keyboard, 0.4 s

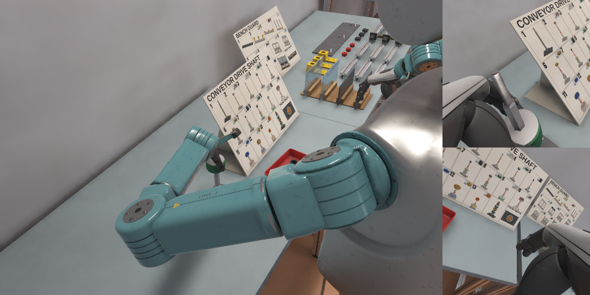R 430 631 984, 0 100 0, -54 0 84, 96, tips 15 -12 123, 21 106 124, 4 106 125. L -60 686 821, 33 92 23, 54 1 -84, 48, tips 15 -14 124, 24 -77 126, 6 -78 125. Base. Camera 844, -4 61 79, 100 6 0

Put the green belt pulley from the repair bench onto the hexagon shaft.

L> f63 w1 x14 thumb -1 16 4 index 1 -7 2 middle 0 -9 3
